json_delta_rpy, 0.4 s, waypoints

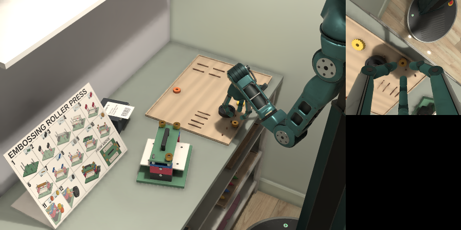R 151 -358 79, 0 0 -100, 71 70 0, 33, tips 0 -25 152, 21 12 153, -22 12 152. Base. Camera 963 876 1303, -30 -70 -65, -92 39 1

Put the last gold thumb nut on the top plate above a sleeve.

{"arm": {"position": {"x": 4.4, "y": -3.5, "z": -49.8}, "thumb": {"thumb_x": 0.0, "thumb_y": 0.2, "thumb_z": 0.0}, "index": {"index_x": 0.4, "index_y": 0.1, "index_z": 0.1}, "middle": {"middle_x": 0.1, "middle_y": -0.2, "middle_z": -0.2}}, "base": {"forward": 0.4, "left": 0.0, "turn_left": 0.0}}
